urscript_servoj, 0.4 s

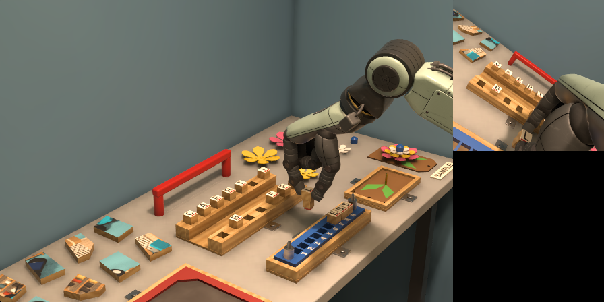R joints -22 -3 116 -8 -77 12, 518 172 95, 1 0 -100, 98 17 1, 3, tips 20 40 148, 21 72 150, 8 53 79, -13 50 71. Torso joints 716. Camera -258 982 670, 71 -57 -41, -63 -77 0
servoj([-0.3901, -0.0513, 2.0327, -0.1314, -1.3419, 0.2024])
rq_move(247)
set_thumb([0.020, 0.040, 0.148])
set_index([0.021, 0.072, 0.150])
set_middle([0.008, 0.053, 0.079])
set_ring([-0.013, 0.050, 0.071])
set_torso([0.716])

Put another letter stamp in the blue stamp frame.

servoj([-0.3642, -0.1366, 2.0745, -0.1169, -1.3043, 0.1822])
rq_move(255)
set_thumb([0.021, 0.048, 0.146])
set_index([0.022, 0.064, 0.147])
set_middle([0.009, 0.054, 0.076])
set_ring([-0.013, 0.051, 0.068])
